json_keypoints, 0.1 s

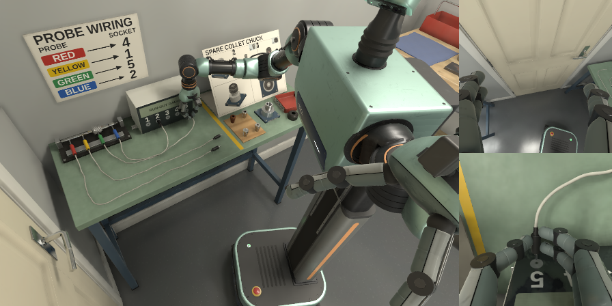R 425 -456 54, 0 1 -100, 89 45 0, 7, tips 0 -12 144, 12 12 146, -12 13 146. L 285 385 614, 71 18 -68, 23 -97 -3, 126, tips 0 75 145, 12 -74 147, -12 -74 147. Base. Camera 421 481 883, -13 -64 -76, -99 12 6
{"right": {"points": [424.4, -456.9, 174.3, 412.5, -462.4, 54.3, 436.5, -450.2, 54.3], "thumb": [0.0, -11.7, 144.3], "index": [11.5, 12.0, 146.2], "middle": [-11.5, 12.5, 145.7]}, "left": {"points": [199.8, 362.8, 695.9, 301.4, 313.5, 612.4, 268.5, 455.8, 616.1], "thumb": [0.0, 75.2, 145.4], "index": [11.5, -74.1, 146.5], "middle": [-11.5, -74.1, 146.5]}, "base": [0.0, 0.0, 0.000]}

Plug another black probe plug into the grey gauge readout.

{"right": {"points": [427.8, -465.3, 174.4, 419.4, -469.0, 54.3, 437.2, -459.9, 54.5], "thumb": [0.0, 3.8, 137.1], "index": [11.5, -2.1, 140.2], "middle": [-11.5, 0.5, 140.7]}, "left": {"points": [199.8, 362.5, 695.9, 301.5, 313.1, 612.5, 268.6, 455.4, 616.2]}, "base": [0.1, -0.1, 0.000]}
